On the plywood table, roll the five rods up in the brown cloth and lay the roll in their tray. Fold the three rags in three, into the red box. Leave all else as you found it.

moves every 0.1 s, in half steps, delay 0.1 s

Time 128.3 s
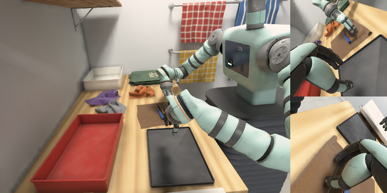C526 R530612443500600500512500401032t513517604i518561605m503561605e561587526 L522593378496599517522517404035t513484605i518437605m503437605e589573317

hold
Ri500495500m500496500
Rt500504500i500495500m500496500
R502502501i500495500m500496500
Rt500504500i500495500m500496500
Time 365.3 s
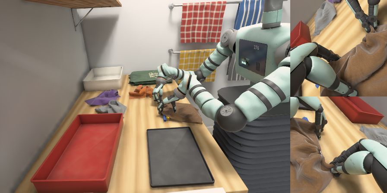C526 R519615471521593471420500440000t512539605i519546607m504535603e591595526 L527616444499600505600501498062t513499606i518424608m503424605e570578369

Li499501499
Li499501499
Li499501499
Li500500499
Li500500499
Li500501499
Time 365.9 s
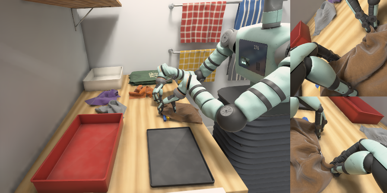C526 R519615471521593471420500440000t512539605i519546607m504535603e591595526 L527616444499600505600501498062t513499606i518424608m503424605e570578369

Li499501499
Li499501499
Li499500499
Li499500499
Li499501499
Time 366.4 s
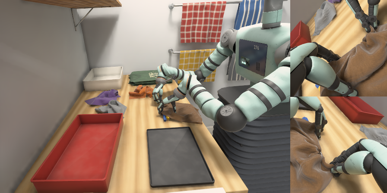C526 R519615471521593471420500440000t512539605i519546607m504535603e591595526 L527616444499600505600501498062t513499606i518424608m503424605e570578369

Li499501499
Li500501499
Li500500499
Li499500499
Li499500499
Li499501499
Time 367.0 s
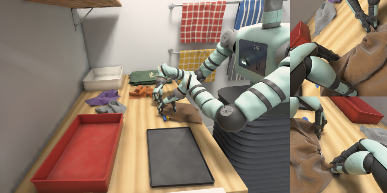C526 R519615471521593471420500440000t512539605i519546607m504535603e591595526 L527616444499600505600501498062t513499606i518424608m503424605e570578369

Li499501499
Li499501499
Li500501499
Li500501499
Li500500499
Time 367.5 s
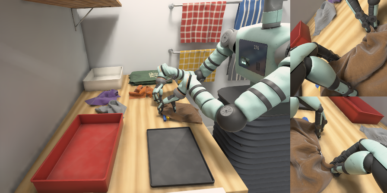C526 R519615471521593471420500440000t512539605i519546607m504535603e591595526 L527616444499600505600501498062t513499606i518424608m503424605e570578369

Li499500499
Li499500499
Li499501499
Li499501499
Li499501499
